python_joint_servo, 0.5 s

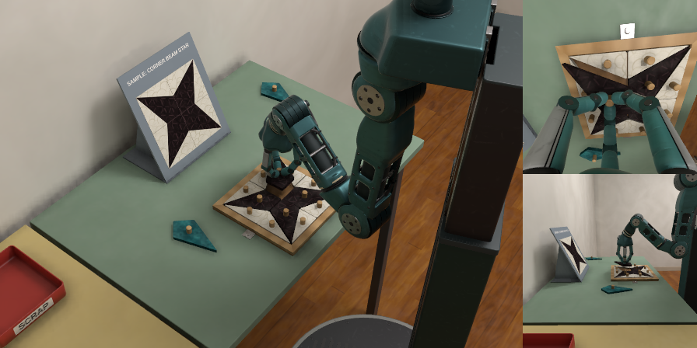R joints 26 -4 136 -19 -96 -159, 328 -160 64, 0 0 -100, -57 82 0, 7, tips 0 -12 151, 10 6 151, -10 6 151. Torso joints 652. Base. Camera -24 1076 1290, 22 -68 -69, -95 -30 0
arm.servo_j([0.453, -0.061, 2.374, -0.323, -1.675, -2.768])
arm.gripper.move(0.007)
arm.move_thumb(0.000, -0.012, 0.151)
arm.move_index(0.010, 0.006, 0.151)
arm.move_middle(-0.010, 0.006, 0.151)
torso.move(0.652)
base.move(0.000, 0.000, 0.000)

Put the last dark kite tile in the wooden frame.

arm.servo_j([0.454, -0.095, 2.331, -0.325, -1.599, -2.747])
arm.gripper.move(0.000)
arm.move_thumb(0.000, 0.003, 0.143)
arm.move_index(-0.008, -0.004, 0.138)
arm.move_middle(0.008, -0.004, 0.139)
